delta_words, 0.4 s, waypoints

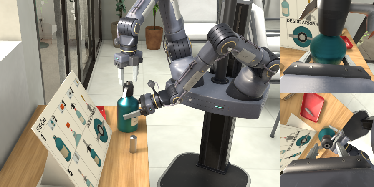R -34 546 1272, 0 100 0, 77 0 64, 60. L -40 690 1272, -93 37 -3, -4 0 100, 89. Base. Camera 773, 1 43 90, 100 -3 0

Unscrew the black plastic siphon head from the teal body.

R down 12 cw 52 L down 3 close 11 B500500500
